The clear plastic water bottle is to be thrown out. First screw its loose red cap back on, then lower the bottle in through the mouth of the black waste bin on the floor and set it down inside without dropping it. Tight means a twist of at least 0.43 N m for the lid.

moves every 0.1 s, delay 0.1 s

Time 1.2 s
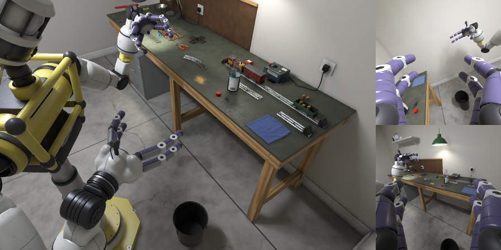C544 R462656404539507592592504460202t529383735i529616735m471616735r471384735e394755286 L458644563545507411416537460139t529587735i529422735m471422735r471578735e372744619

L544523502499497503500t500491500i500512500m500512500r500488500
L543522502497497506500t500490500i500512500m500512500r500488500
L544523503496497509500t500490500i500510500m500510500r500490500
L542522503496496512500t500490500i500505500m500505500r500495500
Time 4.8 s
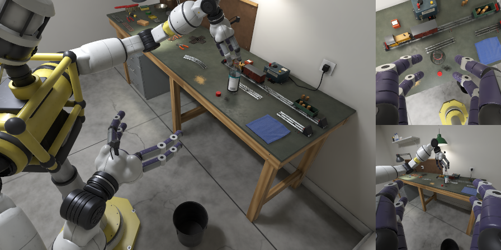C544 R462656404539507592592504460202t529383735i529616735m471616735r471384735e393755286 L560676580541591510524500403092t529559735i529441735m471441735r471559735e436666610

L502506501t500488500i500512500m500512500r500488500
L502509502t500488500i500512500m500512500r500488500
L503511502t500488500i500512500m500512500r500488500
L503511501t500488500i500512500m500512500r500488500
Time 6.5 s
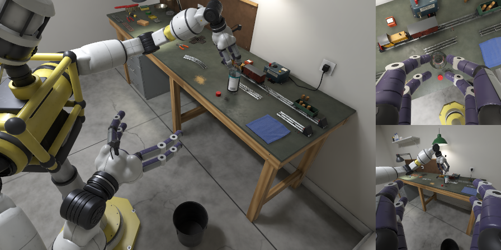C544 R462656404539507592592504460202t529383735i529616735m471616735r471384735e393755286 L564687582541591510524500403043t529535735i529466734m471465734r471534734e435671611

Lt500490499i500509500m500509500r500491500
L500501500t500487500i500511500m500512500r500489500
L500502500t500488500i500512500m500512500r500488500
Lt500496499i500507498m500506498r500493498
Lt500489495i500518493m500515494r500484494
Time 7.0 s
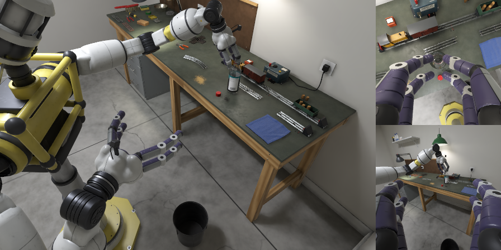C544 R462656404539507592592504460202t529383735i529616735m471616735r471384735e393755286 L564687582541591510524500403025t529525735i529474735m471477734r471522734e435671611

Lt500481491i500529487m500525488r500475488
Li500526489m500521491r500480491
Lt500480492i500528489m500514494r500487494
L500498499i500527490m500512496r500488496
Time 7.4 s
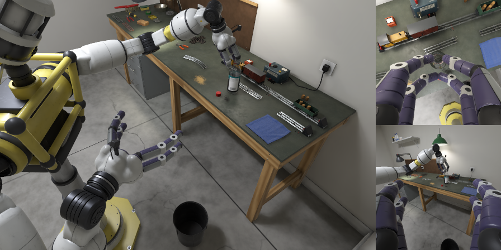C544 R462656404539507592592504460202t529383735i529616735m471616735r471384735e393755286 L564688582541591510524500403022t530524734i529476734m471490728r471510728e435671611

L500495499t500481493
L500490497i500526490m500511496r500489496
L500485493t500483494i500525491m500510496r500490496
L501484487t500484494i500523491m500508496r500492496
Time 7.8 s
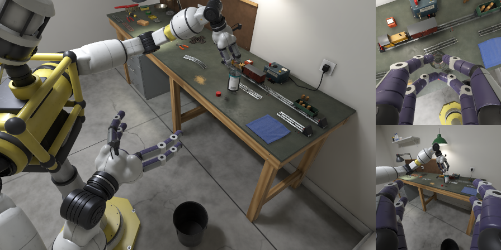C544 R462656405539507592592504460202t529383735i529616735m471616735r471384735e393755286 L564684580541591510524500403022t530523734i529476734m471489730r471510729e436669610

L501487480501500500500t500486494i500521492m500506497r500494497
L502491474t500487495i500519493m500504498r500496498
L502495470
L502497468i500518494m500504499r500497499
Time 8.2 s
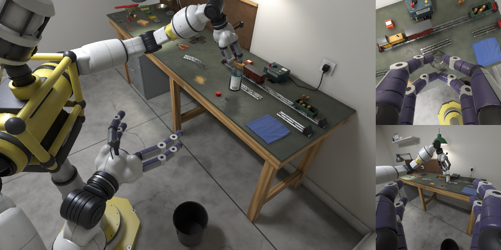C544 R462656404539507592592504460202t529383735i529616735m471616735r471384735e393755286 L565679570541590510524500403023t530524734i529475734m471489730r471511730e441667604

L502498468m500503499
L502498467e509492488
L502499467t500488496i500518494r500497499e507491490
L502499468i500517494m500503499e508494488
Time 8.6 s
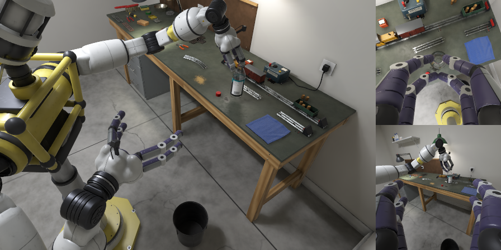C544 R462656404539507592592504460202t529383735i529616735m471616735r471384735e393755286 L566679556541590511524501403023t530524734i529475734m471489730r471511730e445664599

L502501468t500489496m500502499r500498499
L502500468i500516494
L501501469499501500500t500489496i500515495m500501500r500499500
L502502469e507493489
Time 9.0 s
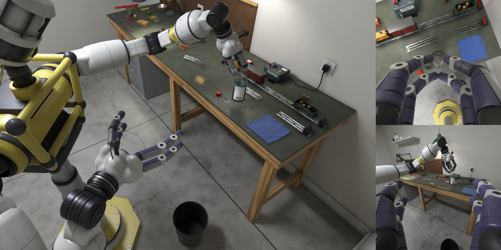C544 R462656404539507592592504460202t529383735i529616735m471616735r471384735e394755286 L566679542541590511524501403023t530524735i529475734m471488730r471511730e449663592

Re498500500 L502504472e505488491
L502504474t500490496m500501499r500499499
L501506477
L501510483i500514495
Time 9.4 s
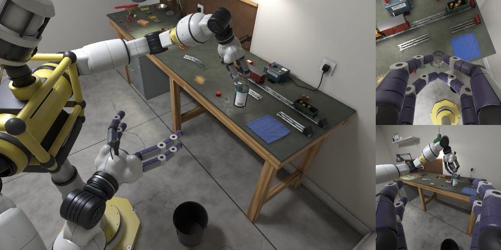C544 R462656404539507592592504460202t529383735i529616735m471616735r471384735e393755286 L567681531541590511524501403023t530524735i529475734m471488730r471512730e452661588

L500514490i500515495
L500514496t500489495i500516494m500502499r500498499
L500511499t500488495m500503499r500497499
L500508499i500517494
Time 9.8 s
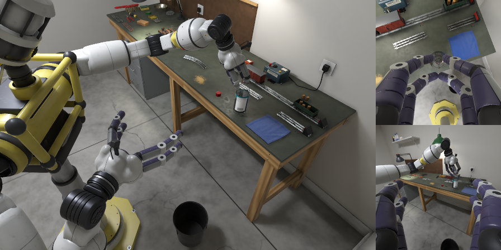C544 R462656404539507592592504460202t529383735i529616735m471616735r471384735e394755286 L567687528541590510524500403023t530524734i529475734m471488730r471511730e452663587

L500505499t500486495i500519493m500505498r500495498
L500503500i500520493m500506498r500494498
Lm500505498r500495498
Lt500487495i500519493
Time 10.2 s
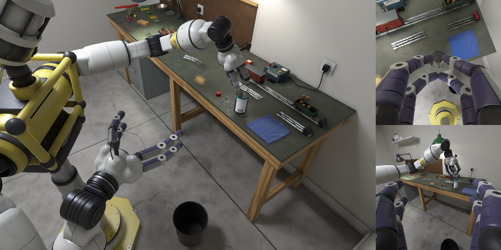C544 R462656404539507592592504460202t529383735i529616735m471616735r471384735e394755286 L567688528542590510523500403023t530524734i529475734m471489730r471511730e452664588

hold
hold
R504502505t500509500i500491500m500491500r500509500 Lt500492497i500511496m500502499r500498499
R509504510t500512500i500488500m500488500r500512500 Lt500499500i500502500m500501500r500499500
R515507516499501500500t500511500i500489500m500489500r500511500 Lt500502500i500498500m500498500r500502500
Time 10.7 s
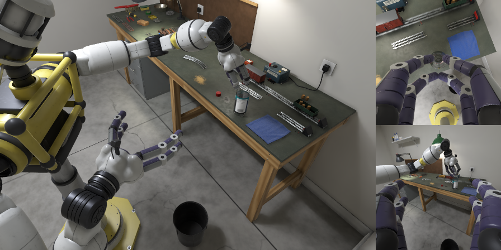C544 R464658407539507592592504460187t529393735i529606735m471606735r471394735e395755287 L567688528542590510523500403025t530525735i529475735m471488730r471511730e452664588

R520509520499502500500t500508499i500490499m500490499r500510499 Lt500504500i500496500m500496500r500504500
R525511526499502500500t500506500i500489500m500489500r500511500 Lt500507500i500492500m500488501r500512501
R528513529500503500500t500505500i500489500m500489500r500511500e513506525 Lt500517500i500483500m500478503r500523503
R530514531500503500500t500506500i500488500m500488500r500512500e513506528 Lt500512500i500488500m500478504r500522504
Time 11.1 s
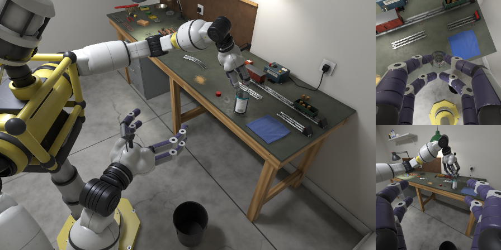C544 R475662419541508591591503458167t529401735i529594735m471594735r471406735e400756295 L567688528541591510523500403049t530537735i529463735m471473732r471527732e452664588

R531515533499503501500t500507500i500489500m500489500r500511500e514506529 L499498499i500493500m500484503r500517503
R532515533499504501500t500508500i500489500m500489500r500511500e514504529 L500493500m500491502
R532516534499504500500t500508500i500490500m500490500r500510500e513504529 L500488501r500504501
R532515533499504500500t500509500i500495500m500495500r500505500e512504529 L498480503
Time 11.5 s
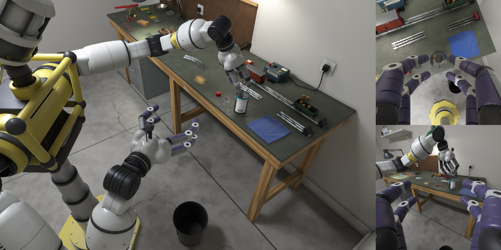C544 R489669433544510589589503455143t529411735i529581735m471581735r471420735e407757307 L567685528541591510523500403055t530540735i529460735m471461734r471539734e452663587

R532515533499504500500t500509500i500496500m500496500r500504500e511503531 L495476507r500502500
R532515534499504500500t500509500 L489480518499498499500r500501500e492487515
R533515535499504500500t500503500i500489500m500489500r500511500 L483488527498495499500e485487526
R532515534499504500500t500501500i500499500m500499500r500501500e511502530 L481497531495490499500e481495530
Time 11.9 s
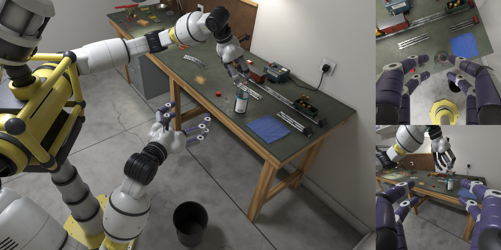C544 R502674446547511588588502453131t529420735i529577735m471577735r471423735e413758320 L563677535542590511527499404055t530540735i529460735m471461734r471540734e449657593

R532517534499505500500t500503500i500494500m500494500r500506500 L482502530492484499500e483502527
R532513533499505500500t500503500i500504500m500504500r500496500 L483504527489478499500e481497527
R532516534i500503500m500503500r500497500e508498530 L483509526487473500500e483499524
R533516534499504500500 L486513525486470502500
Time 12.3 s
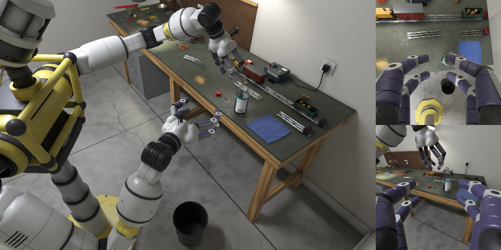C544 R515681461550514586586502449128t529422735i529576735m471576735r471424735e418757332 L555679547541591511555485418055t530540735i529460735m471461734r471540734e440658605

R533516534499505500500 L488515523485469503500
R532517533499505500500e504500519 L490520523486468505500e491501511
R532517534499504500500e506497533 L493522523487468506500e492498509
R532516533499504500500 L495523520488468506500
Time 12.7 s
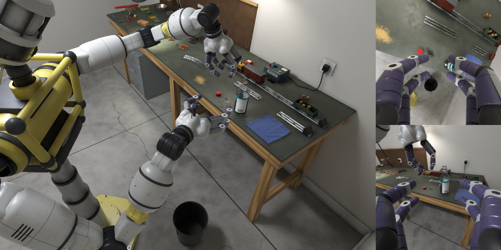C544 R529688476553515583584501446129t529422735i529577735m471577735r471423735e422754344 L550687557532595508587475458055t530540735i529460735m471461734r471540734e436659610

R531516534499504500500 L495526519489469506500
R531517533499504500500e503497519 L498530518490468506500e496502504
R530518532499504500500e505494532 L500532516491467506500e498500503
R529517531499504500500 L503532513492467506500e502507497
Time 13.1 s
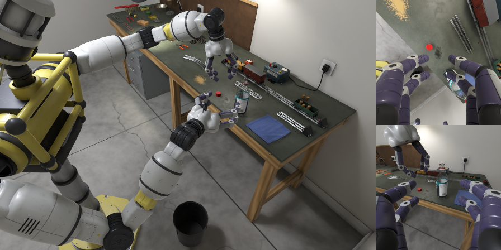C544 R543695490556516581582500443129t529422735i529577735m471577735r471423735e426750356 L549700564520598505598480508055t530540735i529460735m471461734r471540734e436662611

R526518530 L505535510493467506500e505514493
R523518525500504500500 L507535507494469506500e508512490
R520517522 L507533505496471506500
R515515520 L506529504497475505500
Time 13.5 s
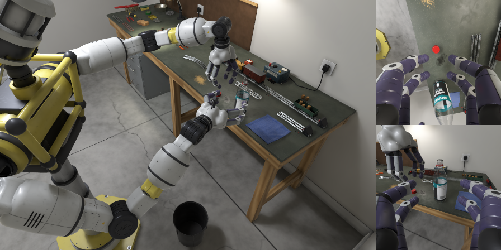C544 R554703503558517579581500441129t529422735i529577735m471577735r471423735e427746366 L551716568506600501581494559055t530540735i529460735m471461734r471540734e439667606

R513516516499502500500 L506527504499480505500
R510513511 L504522503500488504500
R508509508 L502515501500493503500
R505506505 L501509500
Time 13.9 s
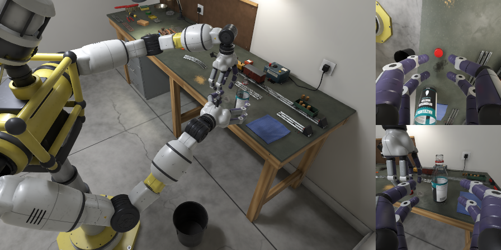C544 R558708507559517579580500440129t529422735i529577735m471577735r471423735e428744370 L552724568500600500570500572055t530540735i529460735m471461734r471540734e443670601

R502503504 L501505500500500500500
R501501501 L500502500
hold
hold
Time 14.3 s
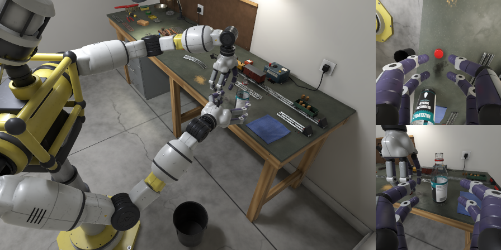C544 R558709508560517578580500440129t529422735i529577735m471577735r471423735e428744371 L552726569499600500570501572055t530540735i529460735m471461734r471540734e443670601

R500500500
R501500501t500507500i500494500m500494500r500506500 L500501500t500496500i500503500m500503500r500497500
R503503504t500513500i500488500m500488500r500512500 L500503500t500495499i500507499m500507499r500493499
R506507508 L500506500t500497500i500503500m500502500r500497500
R510511511t500510500i500488500m500488500r500512500 L500509500t500494499i500510498m500510498r500491498
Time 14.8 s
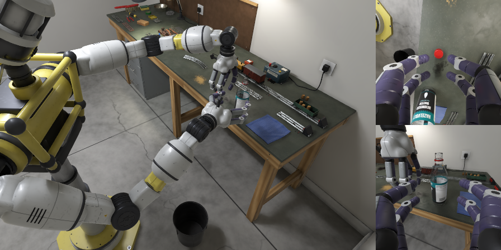C544 R559709509559518578580500440113t529432735i529570735m471570735r471430735e429743372 L552726569500600500570500572048t530537734i529464734m471464734r471536734e443671601

R513514513t500501500i500496500m500496500r500504500 L500510500t500500501i500499501m500498501r500501501
R514514515t500510498i500484498m500484498r500516498e503493514 L500511500r500502501
R514513516t500503500i500496500m500496500r500504500e503492515 L499511500i500495501m500495501
R514512517t500513499i500482498m500482498r500518498e508486509 L499511500
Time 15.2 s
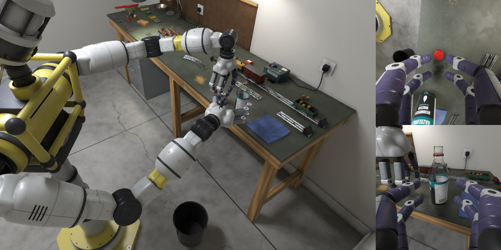C544 R565716517559517579580500440088t529442734i529555734m471555734r471445734e431739377 L552732568499600500570500572046t530536735i529464735m471464735r471536735e442673602

R515510516500501500500t500499501i500504501m500504501r500496501e513480504 L500510501
R514507516e512480507 L500510500
R512506515 L500510501500501499500
R510504513 L500508500
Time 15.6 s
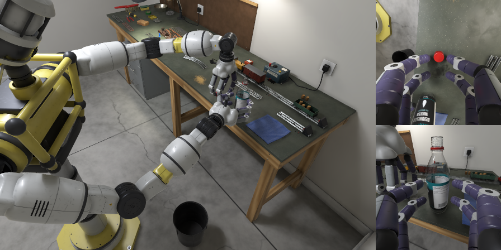C544 R571719523559517579580500440089t529442735i529557735m471557735r471443735e436730381 L552735569499600500570500571048t530536735i529463735m471463735r471536735e442675602

R508502510i500501500m500501500r500499500 L500506500
R506501507 L500504500
R503502505 L500503500
R502500502
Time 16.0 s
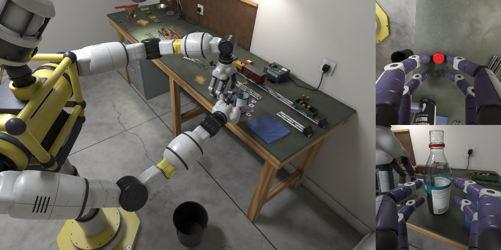C544 R574720527559517579580500440092t529441735i529559735m471559735r471441735e437726384 L552738569500600500570500571048t530536735i529463735m471463735r471536735e441676602

hold
hold
R500500500
Rt500506500i500494500m500494500r500506500 Lt500493500i500506500m500506500r500494500
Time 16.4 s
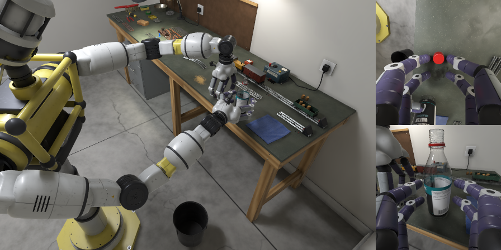C544 R574720527560517578580500440092t529441735i529559735m471559735r471441735e437726384 L552738569500600500570500571048t530536735i529463735m471463735r471536735e441676603

R501500501t500512500i500488500m500488500r500512500 L499501500t500487500i500512500m500512500r500488500
R501501502t500512500i500488500m500488500r500512500 L499502499t500487500i500512500m500512500r500488500
R501501502t500512500i500488500m500488500r500512500 Lt500493500i500512500m500512500r500488500
Rt500506500i500494500m500494500r500506500 Lt500495498i500507498m500505498r500495498
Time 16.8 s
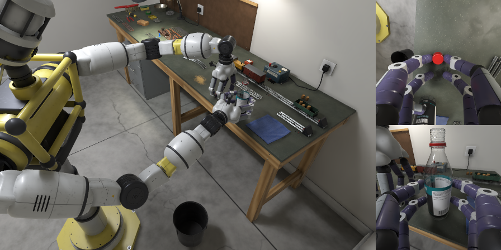C544 R575720528560517578580500440069t529453735i529548735m471549735r471452735e438726385 L552738568500600500570500571030t530527736i529471736m471477735r471523735e441676603

Rt500508498i500488497m500486497r500513497 Lt500486494i500520492m500515493r500484493
Rt500517494i500473492m500472492r500527492 Lt500476489i500532485m500525487r500474487
Rt500525491i500463487m500461487r500537487 Lt500475489i500535484m500526488r500474487
Rt500525492i500464489r500537488 L500499500t499472488i500538483m500520491r500480490
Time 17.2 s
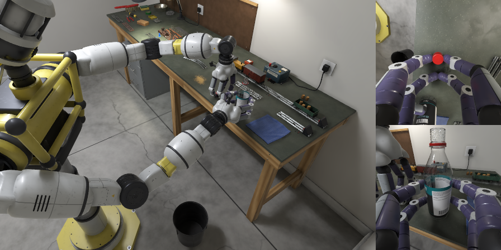C544 R575720528560517578580500440065t529455734i529546734m471547735r471454734e438726385 L552738568500600500570500571028t530525734i529472734m471490728r471510728e441676603

R500499500t500524493i500465489 L500491500r500482492
R500498500r500536489 L500480501500499500500
R500496499500500499500 L501465501500495499500t500473489
R500494499501500498500 L502454501500490498500
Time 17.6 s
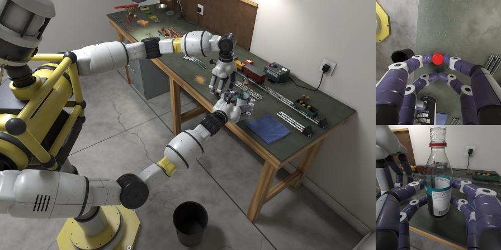C544 R575719528560517578580499439065t529455734i529546734m471547734r471454734e438725385 L552730569501600500568499573027t529525735i529472734m471490728r471510729e441673603

R500494500501500496500 L502447502500483497500
R500495500500500494500 L502444502500478497500
R500494500500500493500e500502497 L503442501499475496500e500466501
R499494500500500493500e500502496 L503441498498473495500e499462501
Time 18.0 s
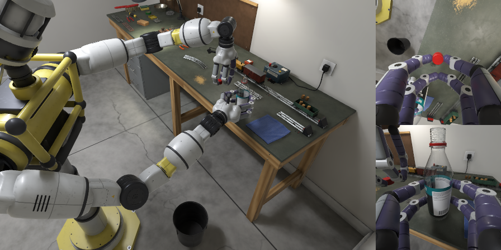C544 R575716528561511578579493439065t529455734i529546734m471547734r471454734e438726384 L553704569508600501538496592027t529525735i529472734m471490728r471510729e442662603

R499494500500499492500e500501495 L503442496497473495500e498461499
R499495500500500492500e501502495 L503443492497473495500e498459498
R500495500501500493500e502500494 L504444489496473495500e498460495
R499494500501500493500e503499494 L503444485496473495500e501467492
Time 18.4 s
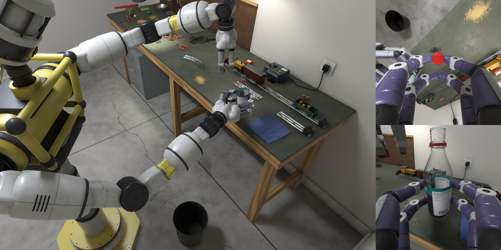C544 R575714528562505578578485440065t529455734i529546734m471547734r471454734e438727382 L555682566514599501502499600027t529525735i529472734m471490728r471510729e441645602

R500495500501500493500e503497493 L503447483495474495500e501469490
R500496500500500493500e504497493 L505451478495473495500e501468488
R500497499500500495500e503497494 L507460471494474495500e504474484
L510469464494474495500
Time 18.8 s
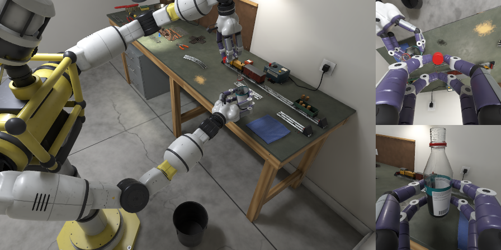C544 R575712528562499578576478439065t529455734i529546734m471547734r471454734e439726380 L557661557521598500462508592027t529525735i529472734m471490728r471510729e442632596

L512487462494476495500
R499500501 L514501461494478495500
L513510465495484496500
L512512470496489497500
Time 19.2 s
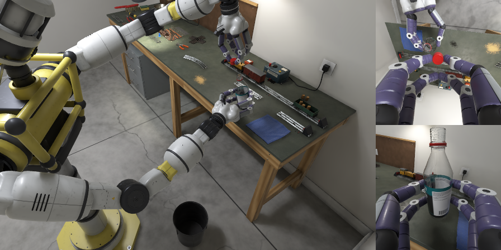C544 R575712528562499578576478439065t529455734i529546734m471547734r471454734e439726380 L563659541527596501435518574027t529525735i529472734m471490728r471510729e447631588

L510513480498494498500
R500500500 L508515489
L505513496
L503508500499501499500
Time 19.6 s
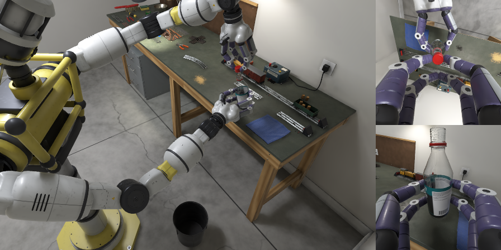C544 R575712528562499578576478439065t529455734i529546734m471547734r471454734e439726380 L567665535528596501431519570027t529525735i529472734m471490728r471510729e449634585

R500500500500500499500 L501503500
hold
hold
hold
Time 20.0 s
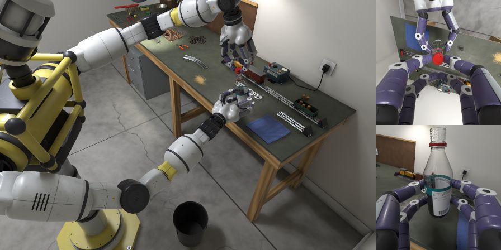C544 R575712528562498578576477439065t529455734i529546734m471547734r471454734e439725379 L567666534529596500432520570027t529525735i529472734m471490728r471510729e449634586

hold
hold
L500502499501499500500
L500504498i499538484
L499506498i499538484
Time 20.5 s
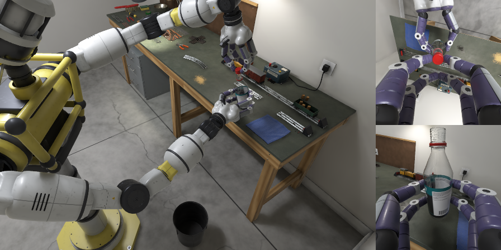C544 R575712528562498578576477439065t529455734i529546734m471547734r471454734e439725379 L567666534529596501431520569027t529525735i529472734m471490728r471510729e449635586

L499506499501500500500i499538484
L500505500i499538484
L502505499i499538484
L502505500i499538484
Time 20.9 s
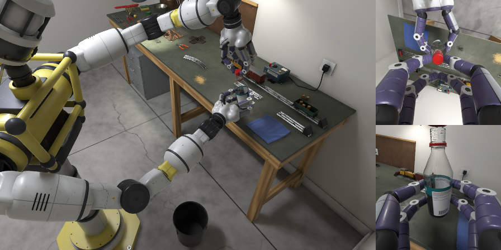C544 R575712528562498578576477439065t529455734i529546734m471547734r471454734e439725379 L567669534529596502431519570027t529525735i529472735m471490728r471510729e449636586

L502505500i499538484
L501504500i498538484
L501504500i498538484
R500500500 L500500500i498538484
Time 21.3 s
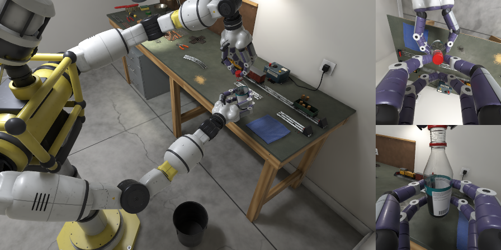C544 R575712528562499578576477439065t529455734i529546734m471547734r471454734e439725379 L568670534529596502431519570027t529525735i529472734m471490728r471510729e449636586

L500499500i498538484
Li498538484
Li498538484
Li498538484
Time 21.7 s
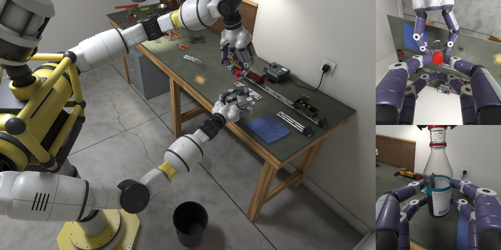C544 R575712528562498578576477439065t529455734i529546734m471547734r471454734e440725379 L568670534529596502431519570027t529525735i529472735m471490728r471510729e449636586

R500500500 Li498538484
Li498538484
L500500499500500499500i498538484
Li498538484
Li498538484
L500501499i498538484
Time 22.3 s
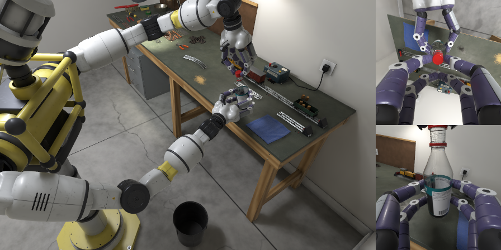C544 R575712528562498578576477439065t529455734i529546734m471547734r471454734e440725379 L568670534530595502431520570027t529525735i529472735m471490728r471510729e449637587

Li498538484
L501502499i498538484
Li498538484
L501502500i498538484
